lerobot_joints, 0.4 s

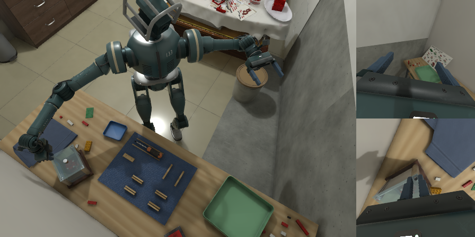R joints 51 70 -38 50 -109 93 60, 413 -666 143, 1 0 -100, -100 -7 -1, 15. L joints -14 77 57 128 56 -64 -143, 441 451 523, 98 16 -13, 16 -99 1, 110. Torso joints 409. Base. Camera 965 -102 1308, -47 12 -88, 23 97 1
{"right_j1.pos": 51.1, "right_j2.pos": 69.8, "right_j3.pos": -37.9, "right_j4.pos": 49.5, "right_j5.pos": -108.9, "right_j6.pos": 92.7, "right_j7.pos": 59.6, "right_grip.pos": 14, "left_j1.pos": -14.3, "left_j2.pos": 77.1, "left_j3.pos": 57.3, "left_j4.pos": 127.8, "left_j5.pos": 56.2, "left_j6.pos": -64.2, "left_j7.pos": -142.6, "left_grip.pos": 100, "t1.pos": 409.0, "forward.pos": 0.0, "left.pos": 0.0, "turn_left.pos": 0.0}

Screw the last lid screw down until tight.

{"right_j1.pos": 51.3, "right_j2.pos": 69.4, "right_j3.pos": -38.0, "right_j4.pos": 48.8, "right_j5.pos": -109.2, "right_j6.pos": 92.5, "right_j7.pos": 59.2, "right_grip.pos": 2, "left_j1.pos": -14.3, "left_j2.pos": 77.2, "left_j3.pos": 57.2, "left_j4.pos": 127.8, "left_j5.pos": 56.1, "left_j6.pos": -64.2, "left_j7.pos": -142.4, "left_grip.pos": 100, "t1.pos": 408.8, "forward.pos": 0.1, "left.pos": 0.2, "turn_left.pos": 0.0}
